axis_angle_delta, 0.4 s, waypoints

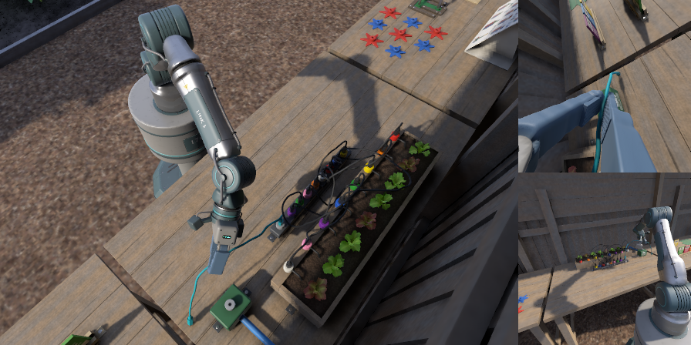R 718 -321 191, 32 -60 -73, -69 37 -62, 4. Base. Camera 944 -373 987, -38 34 -86, 68 73 -1

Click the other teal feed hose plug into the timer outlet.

position: -6.8 0.6 -1.6; rotation: 0.21 -0.04 -0.98 16.3; gripper: 0.6
base: 0.0 0.0 0.0
